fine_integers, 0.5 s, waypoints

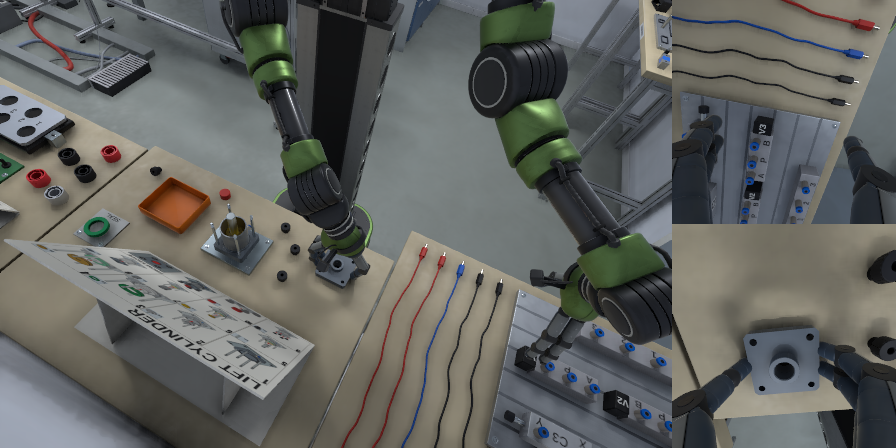R 433 206 18, 0 0 -100, -10 -99 0, 68, tips 0 -43 145, 12 42 146, -12 42 146. L 442 594 139, 0 0 -100, -100 0 0, 126, tips 0 75 145, 12 -74 147, -12 -74 147. Base. Camera 807 267 726, -56 -12 -82, -35 93 10
43347,20585,1773,31335,-1632,-18,6795,0,-4266,14487,1151,4233,14628,-1151,4245,14644,44158,59370,13941,22200,-22188,5,12610,0,7519,14543,1151,-7410,14652,-1152,-7410,14652,0,0,0

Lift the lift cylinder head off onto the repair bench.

43348,20506,3162,31354,-1628,-25,7688,0,-4768,14504,1152,4716,14639,-1152,4728,14655,44203,59382,13931,22197,-22185,0,12610,0,7519,14542,1152,-7410,14652,-1151,-7410,14652,24,14,3
